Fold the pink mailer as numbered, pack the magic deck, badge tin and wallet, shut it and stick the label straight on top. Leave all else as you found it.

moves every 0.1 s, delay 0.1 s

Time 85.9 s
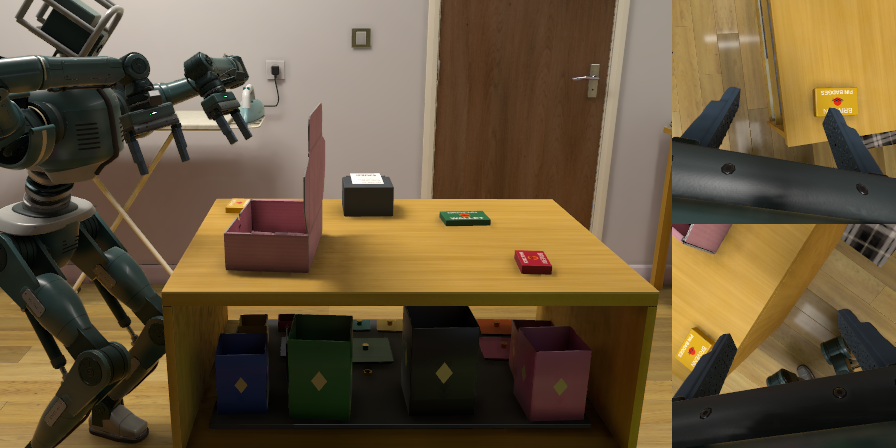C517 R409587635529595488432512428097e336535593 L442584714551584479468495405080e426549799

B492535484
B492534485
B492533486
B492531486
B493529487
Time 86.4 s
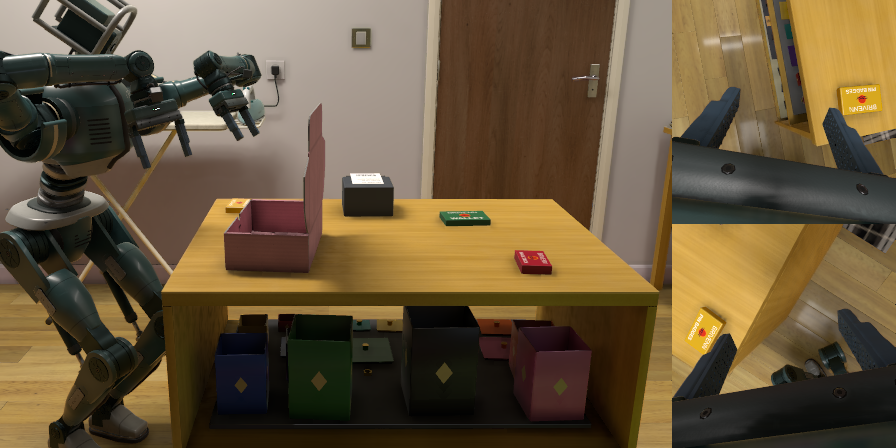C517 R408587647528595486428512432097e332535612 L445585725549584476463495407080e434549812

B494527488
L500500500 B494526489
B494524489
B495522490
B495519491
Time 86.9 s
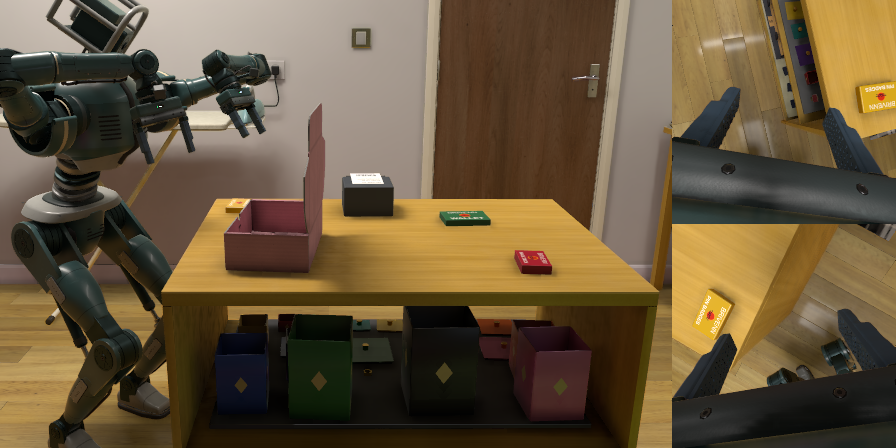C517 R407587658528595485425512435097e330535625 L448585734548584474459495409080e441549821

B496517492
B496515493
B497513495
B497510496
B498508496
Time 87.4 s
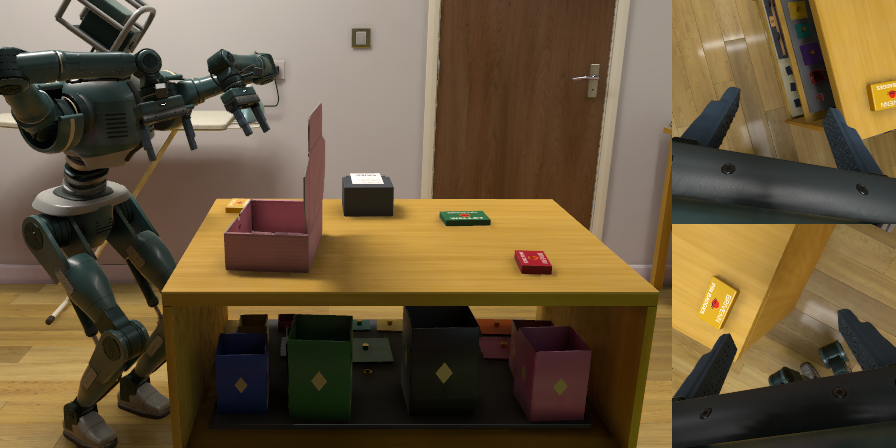C517 R407587665527595484423511437097e329535633 L450585740548584473457495410080e444549826

B499506497
hold
hold
B500501499
B500503498
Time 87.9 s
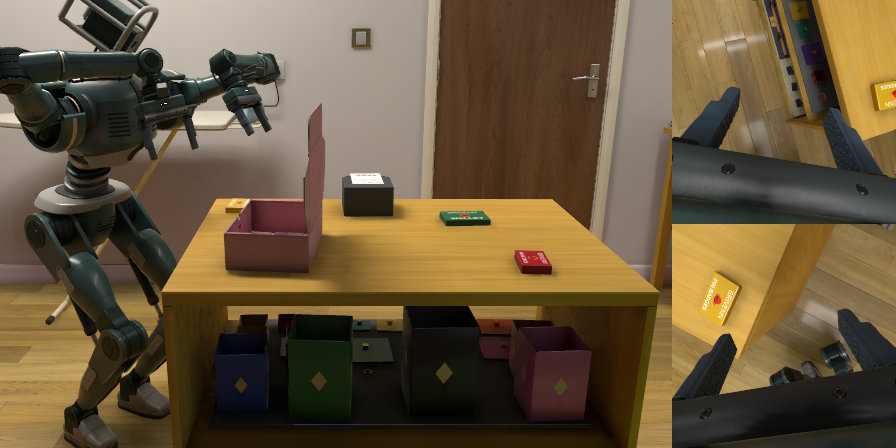C517 R407587666527595484423512437097e329535635 L450584741547584472456495410080e445549827

B501505497
B502506496
B502507494
B502508493
B503510493
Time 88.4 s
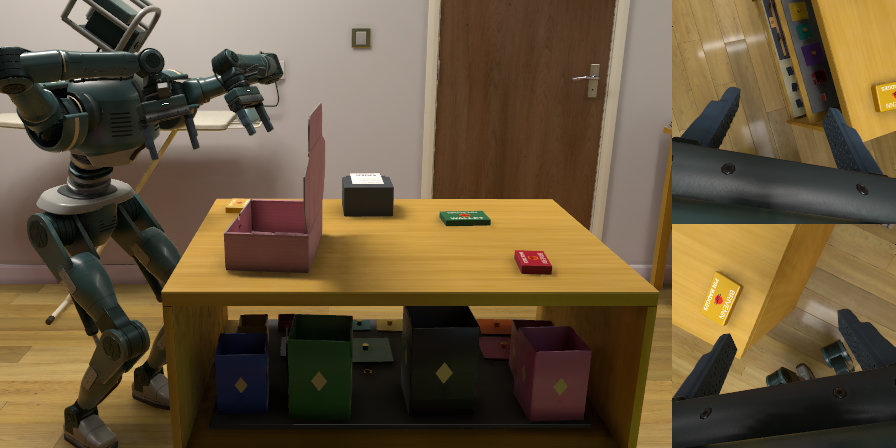C517 R408587668527595484422512439097e329535638 L452584741547584471455495411080e449549828

B504511492
B504513490
B504514489
B504515488
B505517488
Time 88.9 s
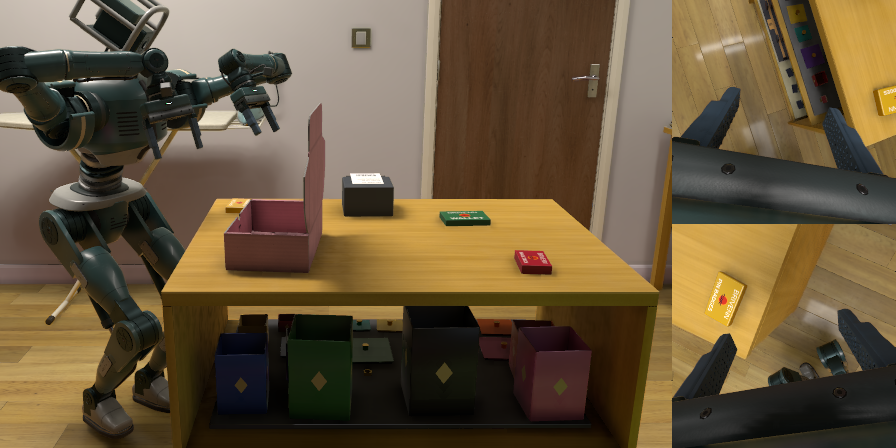C517 R410587670526595483419512442097e330535643 L457585742546584470451495413080e457549828

B506518487
B506519485
B506521484
B506522483
B507523483
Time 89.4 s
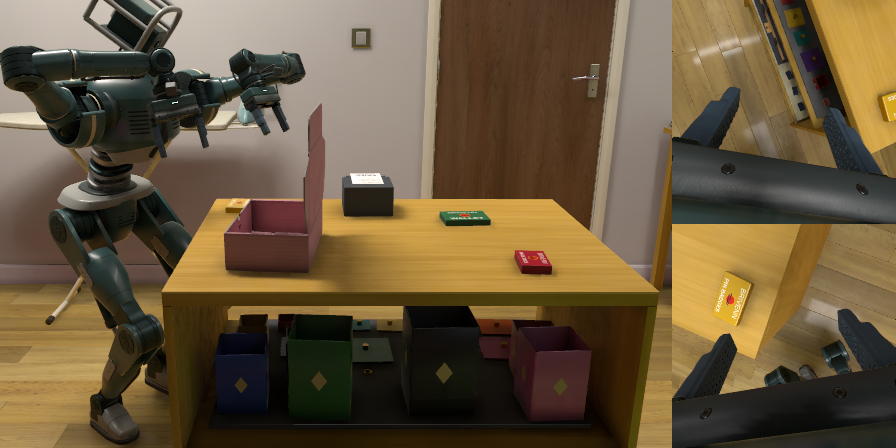C517 R413587673525595481417512446097e331535651 L464584743544584467447495415080e470549829

B507524482
B508525481
B508527480
B509528479
B509528478
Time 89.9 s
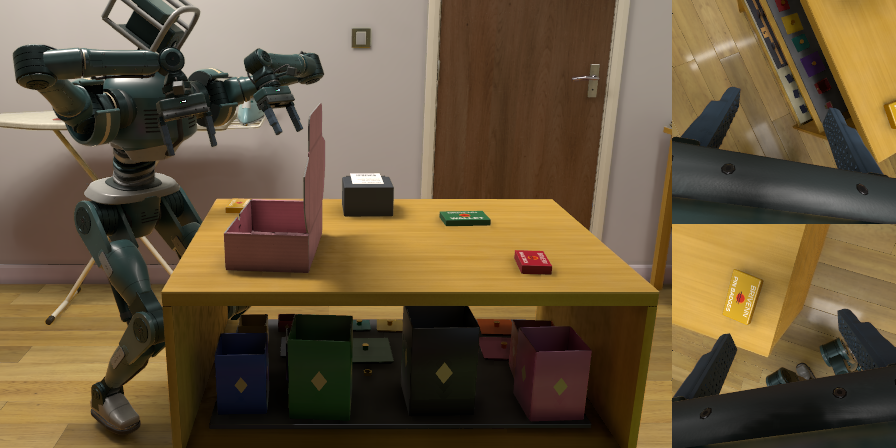C517 R417587678524595479413512452097e335535662 L473585743542584464441495420080e486549829

B509529477
B509531477
B510532476
B510532475
B510533475
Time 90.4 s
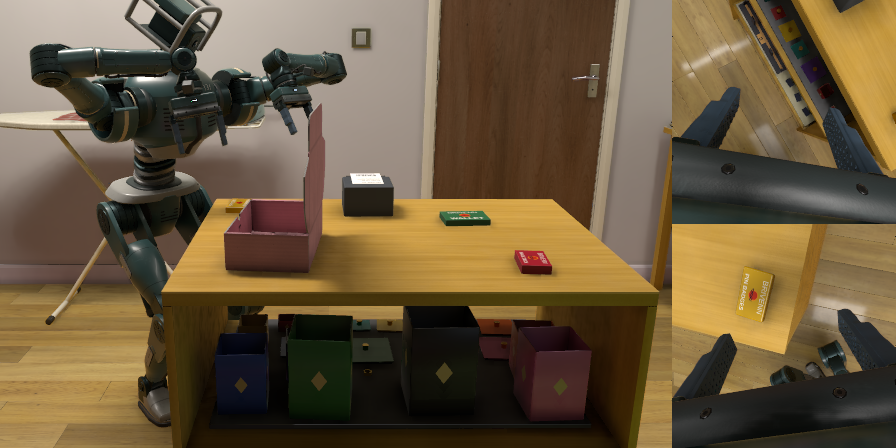C517 R423587682522595477409512460097e339535674 L484585743538584461434495425080e505549826

B511534475
B511535474
B511536473
B511536472
B512536472
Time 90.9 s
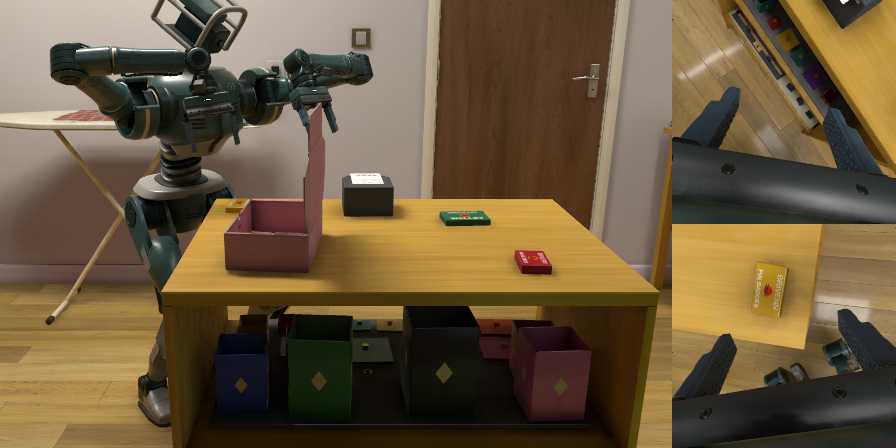C517 R430587687520595475405512470097e346535688 L497584741534584457427495432080e526549822

B512537471
B512538471
B512539471
B512539471
B512539470
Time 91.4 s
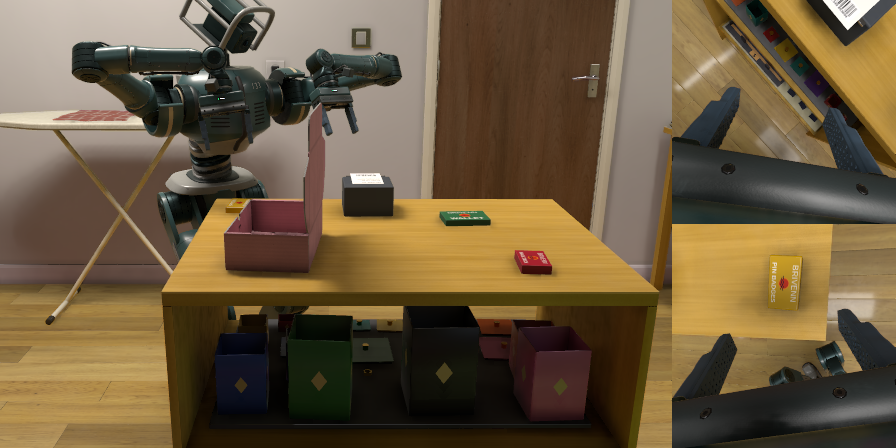C517 R439587692516595473402512482097e355535701 L512585737528584453419495442080e549549815

B513539470
B513540470
B513540470
B512540469
B512540469
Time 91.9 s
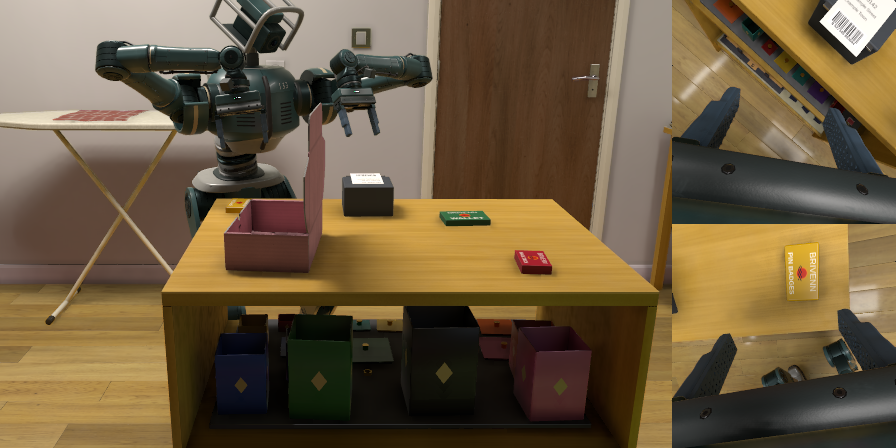C517 R447587695513595471401512492097e365535715 L524585732523584450413495451080e571549805

B513540469
B513540469
B513540469
B513540470
B513540470
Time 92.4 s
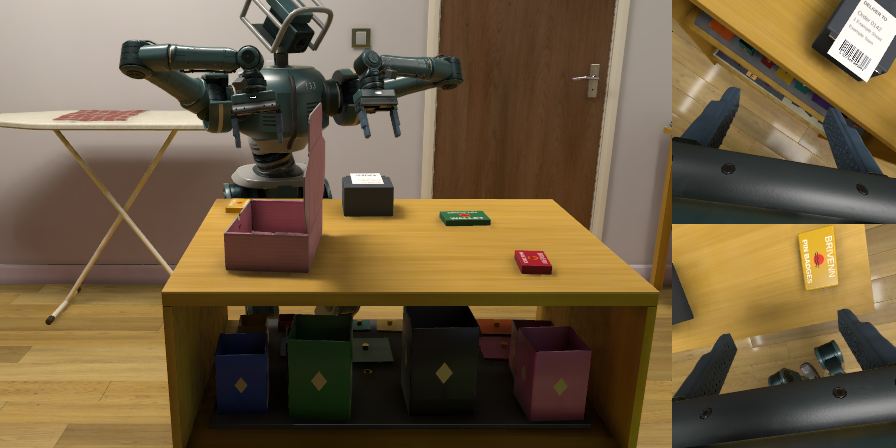C517 R456587697510595470401512504097e377535727 L537584725517584448408495461080e593549791

B512540470
B512540470
B512540470
B513539470
B513538470
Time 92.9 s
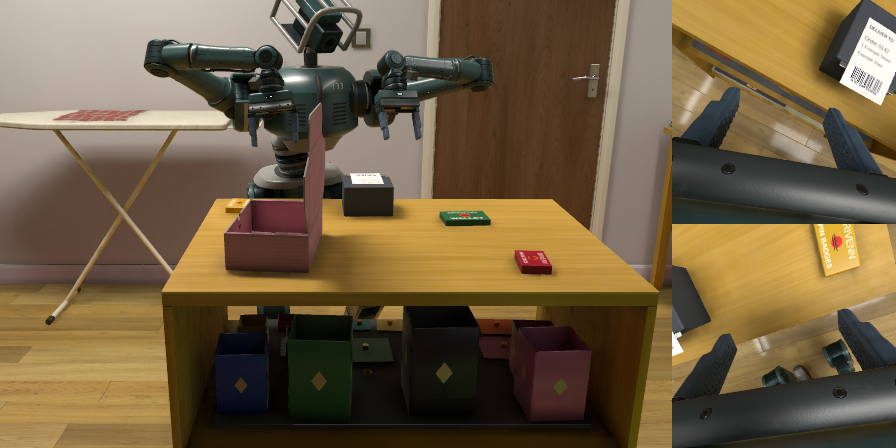C517 R467587699506595469402512517097e391535737 L551585716511584446404495474080e612549776

B512538471
B511538472
B511537472
B512536472
B512536472
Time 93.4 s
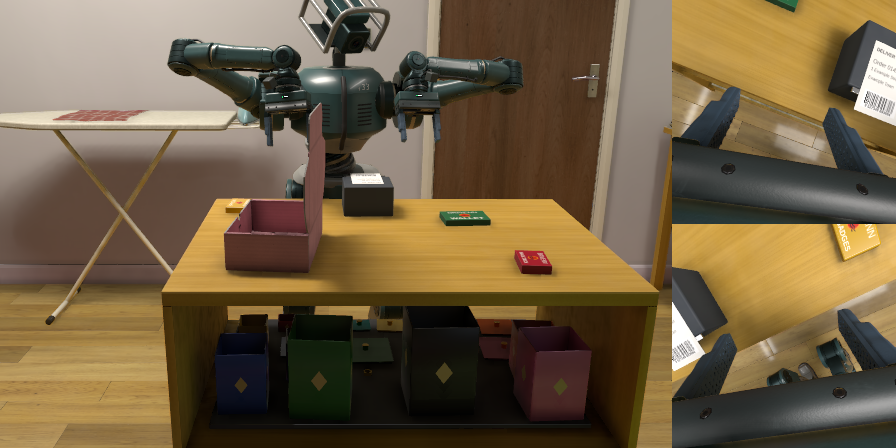C517 R475587699503595469404512526097e405535745 L560584708505584445402495483080e629549760

B511536473
B511535474
B510533475
B510532475
B510532475
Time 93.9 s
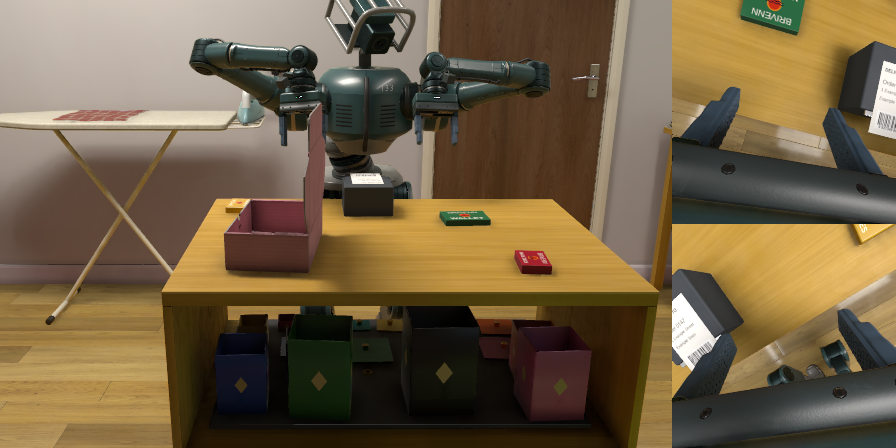C517 R483587698500595469407512536097e418535751 L569585698500584445400495493080e643549743

B510532476
B509530477
B509529478
B509528479
B509527480
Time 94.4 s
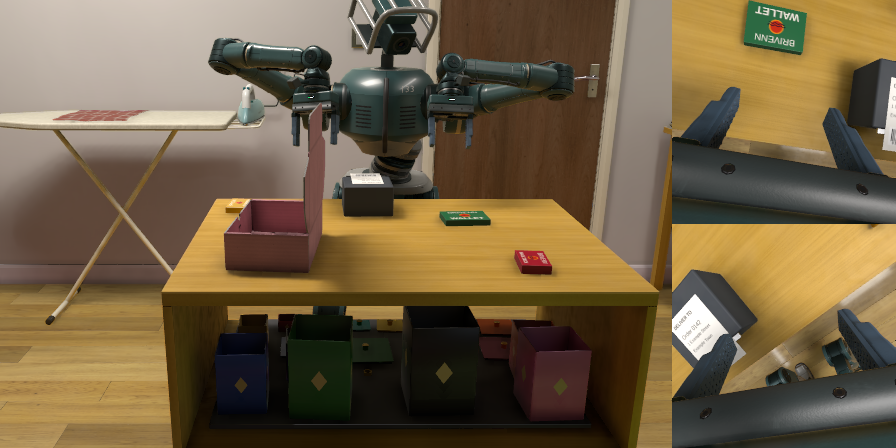C517 R490587697497595469411512544097e430535756 L576584689495584445400495502080e653549728

B508526480
B507525481
B507524482
B507523483
B507521483
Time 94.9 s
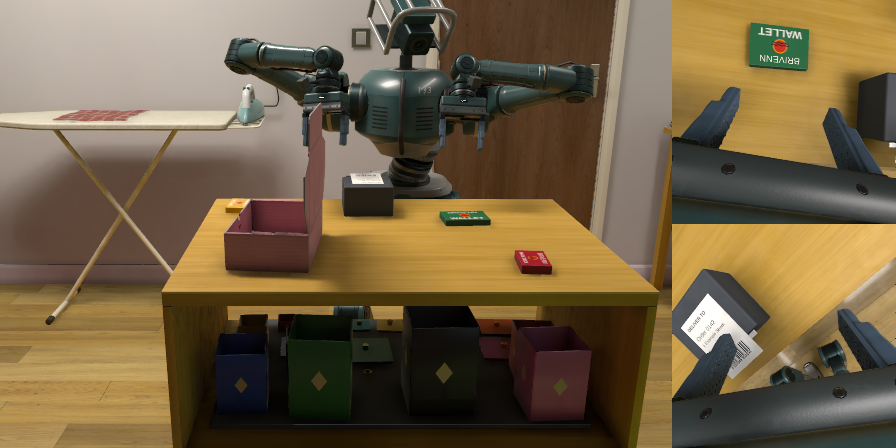C517 R497587695494595469415512551097e440535758 L581585680490584446401495510080e661549715

B506520484
B505519486
B505518487
B505516488
B505515489
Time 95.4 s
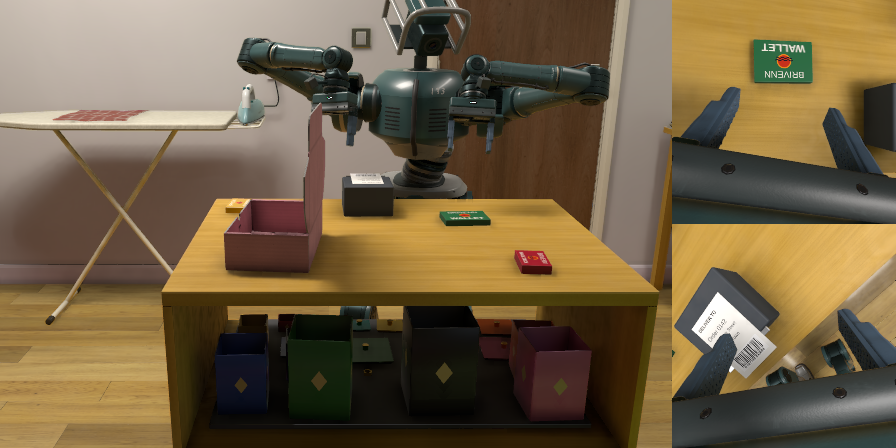C517 R500587694493595469417512555097e448535760 L584585675488584447401495515080e666549704

B504514490
B503512490
B503510492
B503509493
B503508494
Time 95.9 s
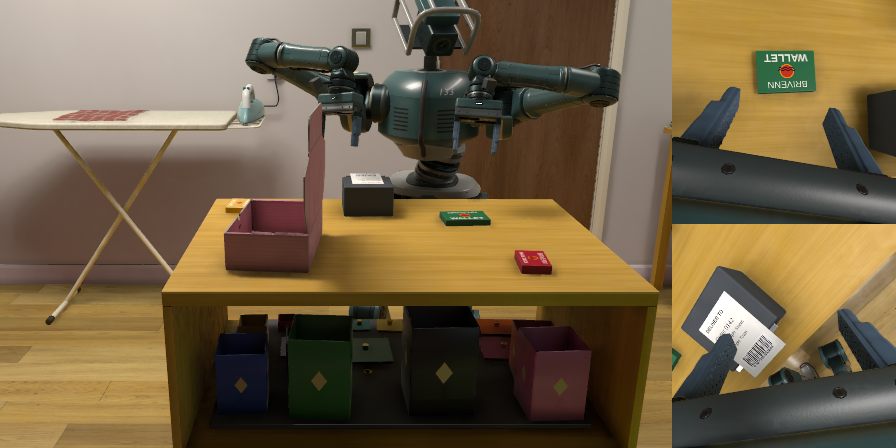C517 R503587693492595470419512558097e453535761 L586584671486584447402495519080e668549698

B502507495
B501505496
B501504497
hold
hold
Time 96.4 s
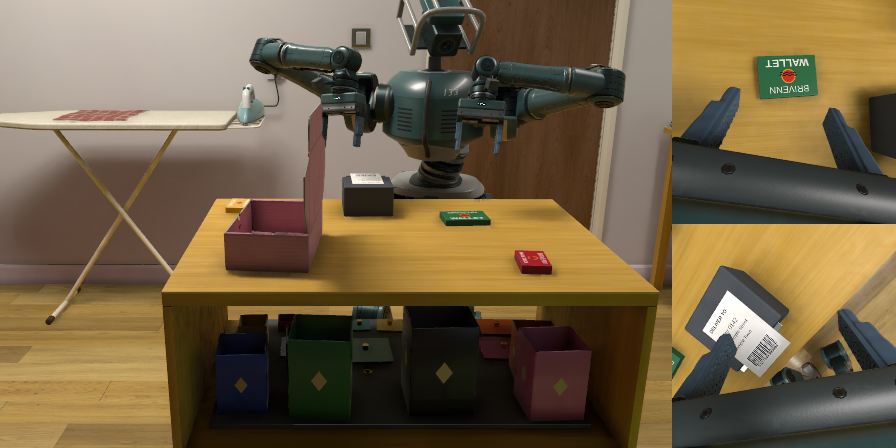C517 R504587693491595470420512559097e455535761 L587584669485584447402495520080e670549695

hold
R503501499500501499500 L500501497
R518505490503506497500 L503505480499499500500
R535509481505510495500 L506510461498498500500
R543511477506512494500 L508513452498498500500
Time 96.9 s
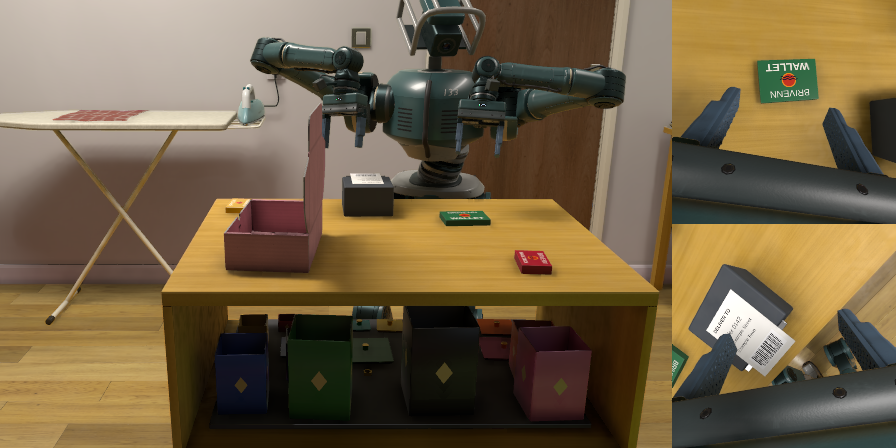C517 R512589688493596474426512566097e460533753 L588587660486583446402496519080e670552695

R544511477506513493500e533495461 L507512452498498499500
R543510478506513492500e534497464 L507511453498498499500
R543511478505513493500 L507511453498498500500
R543511477505513493500 L507512452497498500500
R543510477506513493500 L507512452497498499500
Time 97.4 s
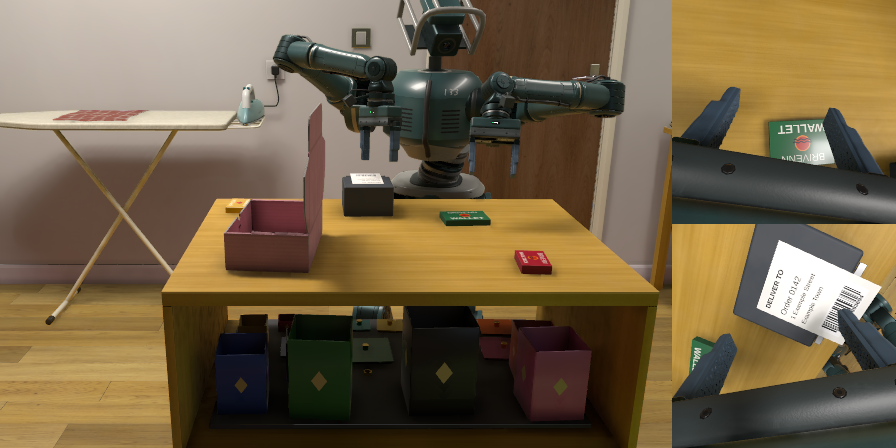C517 R534595677499599485445512582097e479533732 L592593637489581443401497515080e668557692

R543510477506513493500 L506511452
R543511477505513492500 L506511452498498500500
R543510477505513492500 L507512453497498500500
R543510476505513493500 L506511453497498499500e482504491
R544510476505512493500 L506511452497498499500e478504490
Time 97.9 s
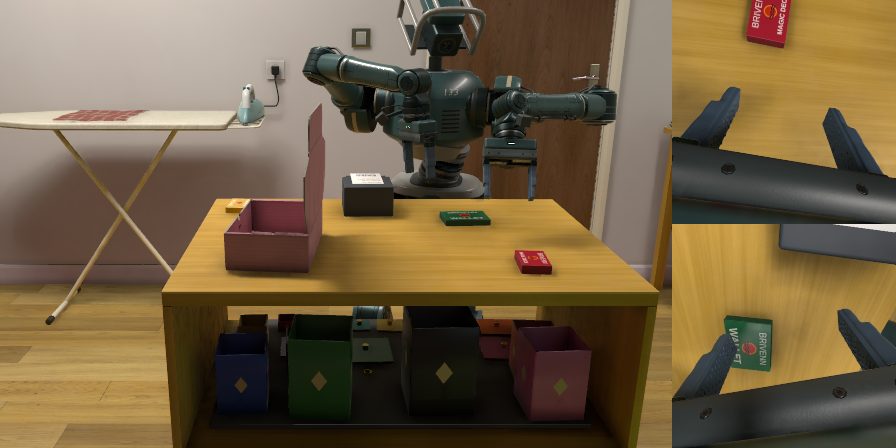C517 R558600664510599495469508595097e501542718 L597599610492579440401499512080e660561687

R543510477505512493500 L506511452497498500500
R542510477505513493500 L506511453497498500500
R540510478505512494500 L505509456
R525506486503507496500 L503506472498499500500
R508502495
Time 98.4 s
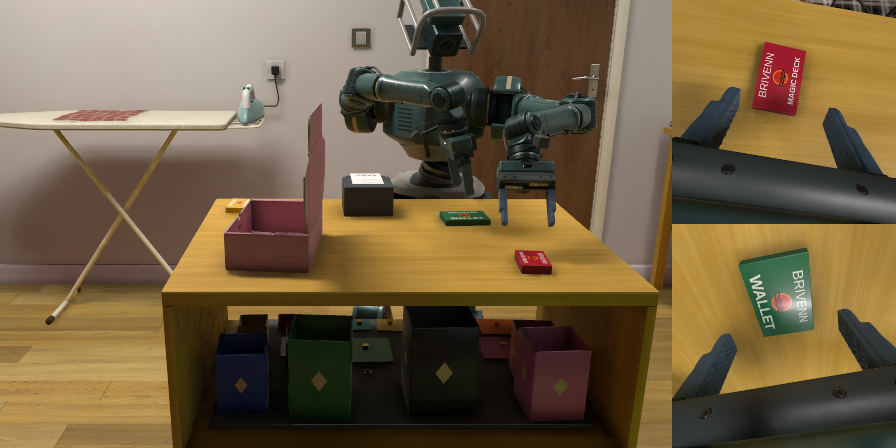C517 R581606652522597502492499600097e526554713 L600606585495577436400500508080e646565682

hold
hold
hold
R499500499500501500500
L500499500
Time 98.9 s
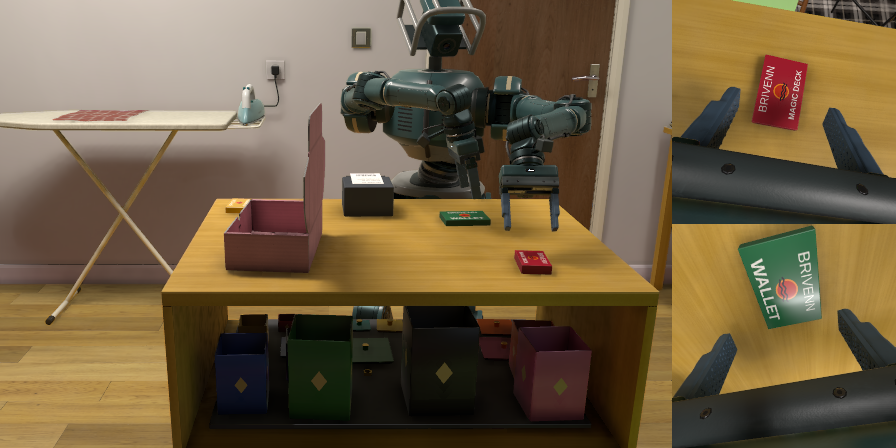C517 R581606652522597502492500600097e526554713 L600605585495576436400500508080e646565682

R500500500 L500499499
L500499499
hold
hold
L499509487
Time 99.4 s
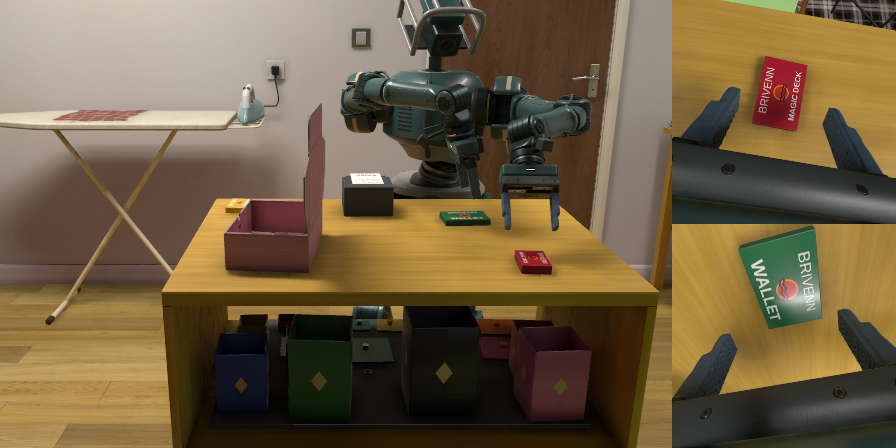C517 R581606652523597501493500600097e526554713 L600605585495576436400500508080e646565682

R499503500 L499519476
R495522503 L499526480
R493539506500500500496 L500525490500499500496
R495539505e486512498 L500522496
R498529502500501500496 L500517499500500500500
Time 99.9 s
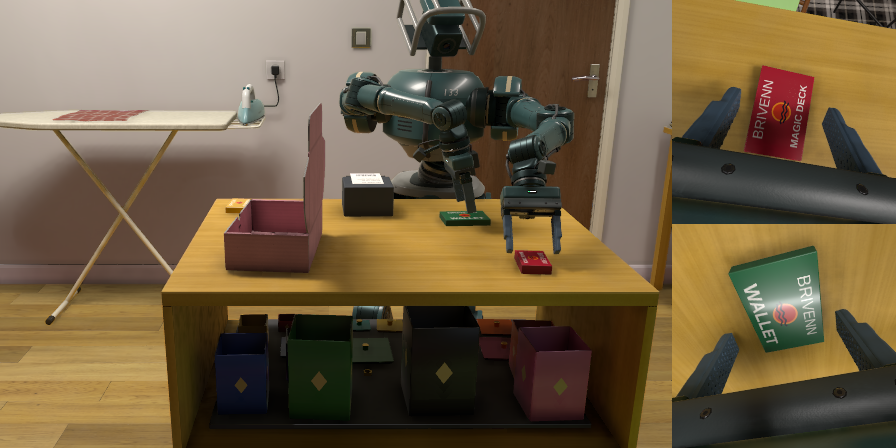C517 R579619654523597501493500600093e520558712 L600617577495577436400500507076e635572680

R500515500 L501510500500500500496
R500505500500500500496
R500500500 L500500500500500500496
R500500500500500500496
L500500500500500500496
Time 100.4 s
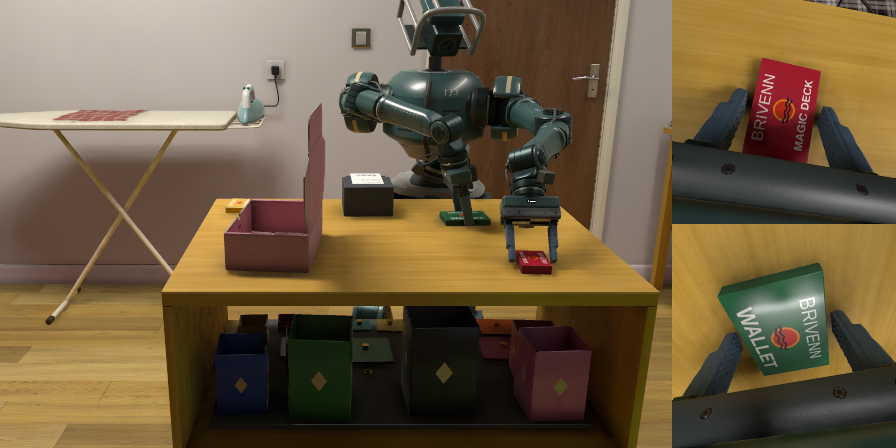C517 R579623654523597501494500600081e520560711 L600619577495577436400500507068e635573680

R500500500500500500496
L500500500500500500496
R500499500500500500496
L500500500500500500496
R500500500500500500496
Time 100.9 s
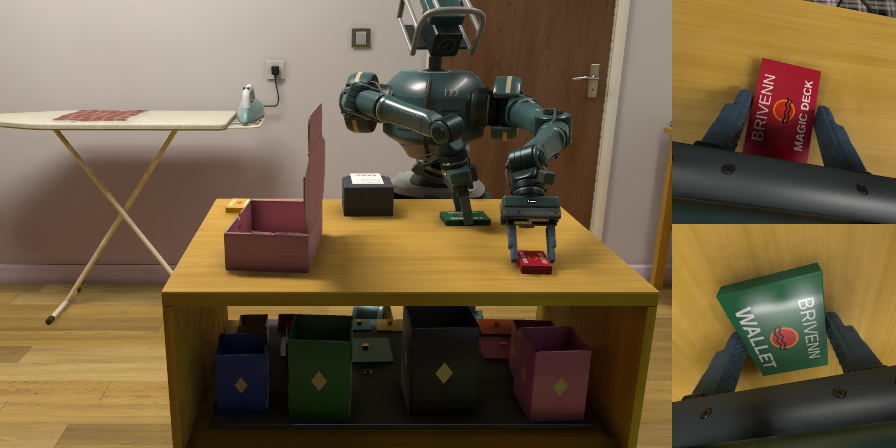C517 R579623654523597501494500600074e520560711 L600619577495577436400500507056e635573680

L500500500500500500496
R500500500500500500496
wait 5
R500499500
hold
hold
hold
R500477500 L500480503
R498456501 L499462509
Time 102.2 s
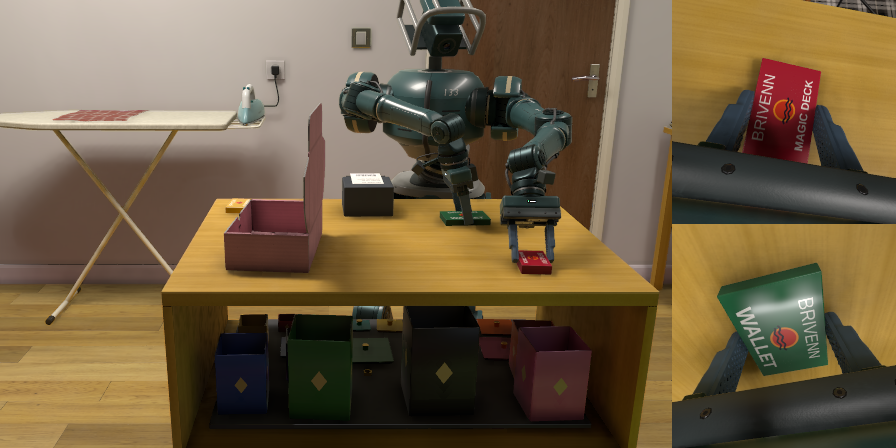C517 R579616654523597501494500600074e520558712 L600614577495577436400500507056e636571680

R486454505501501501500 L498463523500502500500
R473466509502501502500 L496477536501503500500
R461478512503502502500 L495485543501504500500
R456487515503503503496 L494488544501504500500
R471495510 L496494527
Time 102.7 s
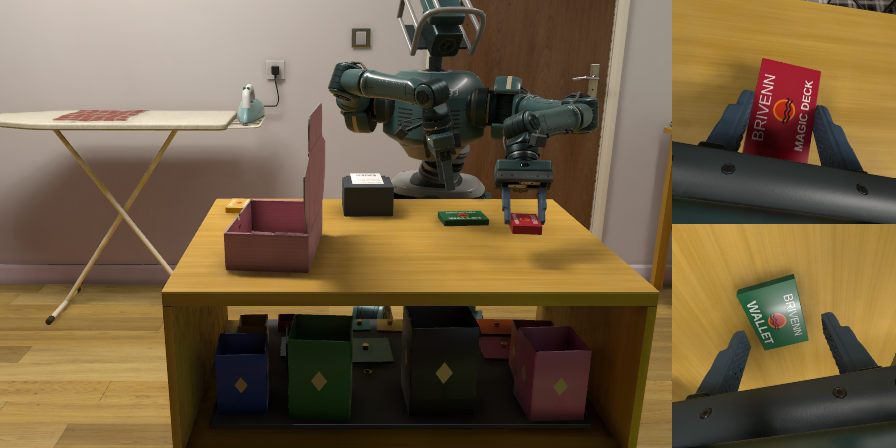C517 R563602659519598504497497600065e505546715 L598603596492577437401500513056e654563684

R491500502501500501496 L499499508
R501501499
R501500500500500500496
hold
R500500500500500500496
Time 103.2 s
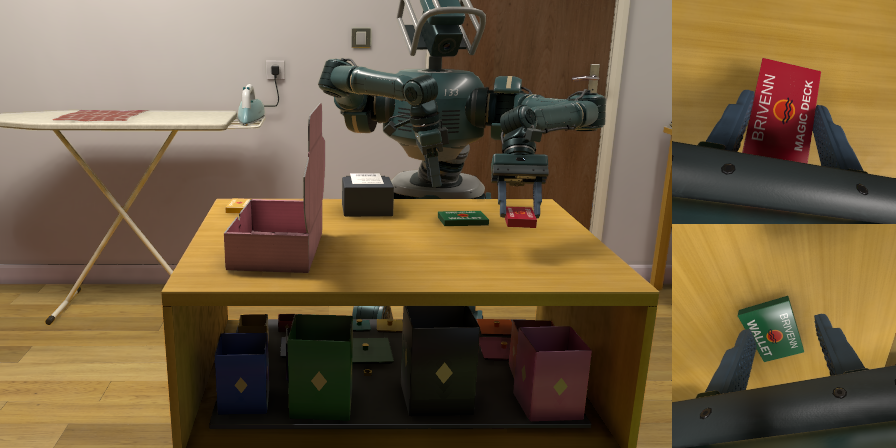C517 R561602660518598504497496600053e504546716 L597602598492577437401500513056e655563685

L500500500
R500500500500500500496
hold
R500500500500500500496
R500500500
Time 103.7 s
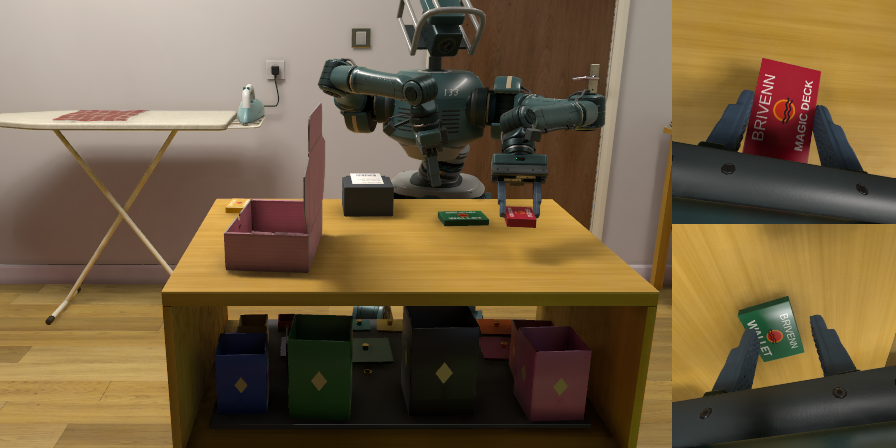C517 R561602660518598504497496600045e504546716 L597602598492577437401500513056e655563685

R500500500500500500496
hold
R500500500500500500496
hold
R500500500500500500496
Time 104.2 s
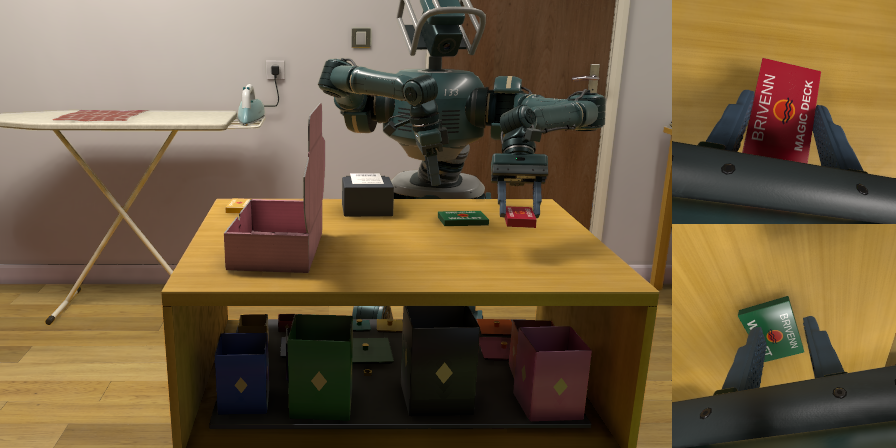C517 R561602660518598504497496600034e504546716 L597602598492577437401500513056e655562685

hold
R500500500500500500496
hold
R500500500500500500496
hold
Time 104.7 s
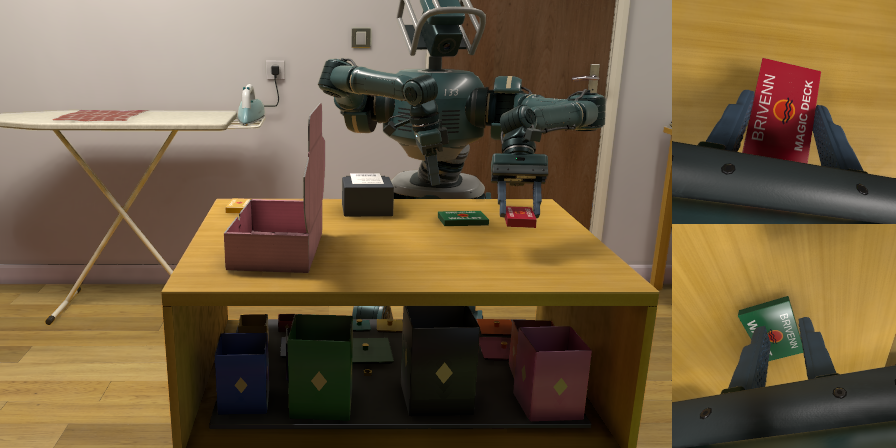C517 R561602660518598504497496600025e504546716 L597602598492577437401500513056e655562685

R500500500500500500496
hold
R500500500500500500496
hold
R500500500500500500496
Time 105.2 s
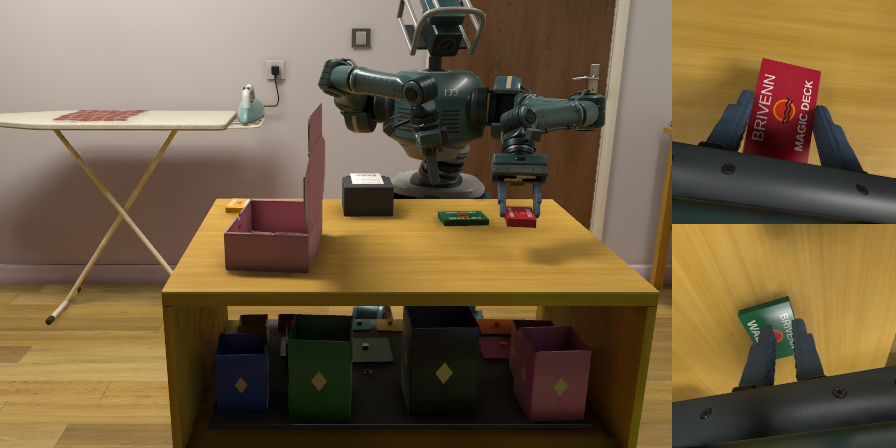C517 R561602660518598504497496600017e504546716 L597602598492577437401500513056e655562685

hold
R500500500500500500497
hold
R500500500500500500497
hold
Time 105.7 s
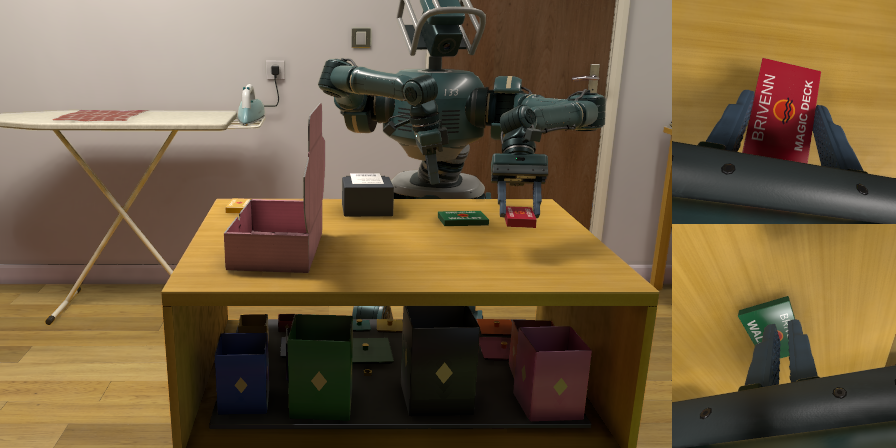C517 R561602660518598504497496600004e504546716 L597602598492577437401500513056e655563685

R500500500500500500540
R506501498499500500540
R515504495499499499540
R521505494499499498540
R522505494499499498540
